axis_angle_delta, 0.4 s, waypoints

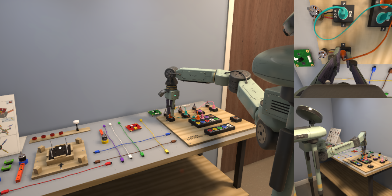R 836 75 62, 0 2 -100, -100 1 0, 15. Base. Camera -172 634 539, 88 -35 -31, -38 -92 -5

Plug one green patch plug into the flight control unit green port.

position: 0.0 0.0 1.4; rotation: -0.92 0.34 0.17 0.2; gripper: 1.9
base: 0.0 0.0 0.0
